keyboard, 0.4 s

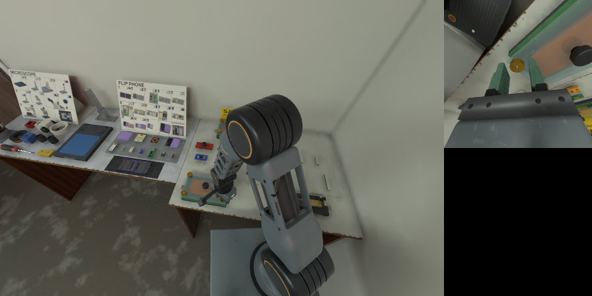R 5 710 312, 0 100 -1, -74 0 67, 37. Base. Camera 1583, 0 77 64, 100 0 0

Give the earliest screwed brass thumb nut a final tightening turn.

> d3 r13 w18 q34 z13
